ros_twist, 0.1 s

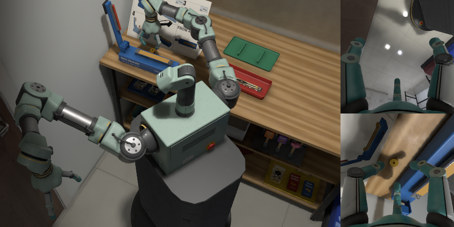R 645 -254 856, -1 0 -100, -51 86 1, 65, tips 0 -40 147, 35 20 146, -35 20 146. L 48 504 1051, 0 0 -100, 0 -100 0, 142, tips 0 82 147, 71 -41 147, -71 -41 147. Camera -587 496 2187, 49 -34 -80, -57 -82 1

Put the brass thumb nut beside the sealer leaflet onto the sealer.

right_twist: {linear: {x: 0.010, y: -0.003, z: -0.035}, angular: {x: 0.01, y: -0.04, z: 0.00}}
right_gripper: {position: 0.064}
right_thumb: {thumb_x: 0.000, thumb_y: 0.000, thumb_z: 0.000}
right_index: {index_x: 0.000, index_y: 0.000, index_z: 0.000}
right_middle: {middle_x: 0.000, middle_y: 0.000, middle_z: 0.000}
left_twist: {linear: {x: 0.000, y: 0.000, z: 0.000}, angular: {x: 0.00, y: 0.00, z: 0.00}}
left_gripper: {position: 0.142}
left_thumb: {thumb_x: 0.000, thumb_y: 0.000, thumb_z: 0.000}
left_index: {index_x: 0.000, index_y: 0.000, index_z: 0.000}
left_middle: {middle_x: 0.000, middle_y: 0.000, middle_z: 0.000}
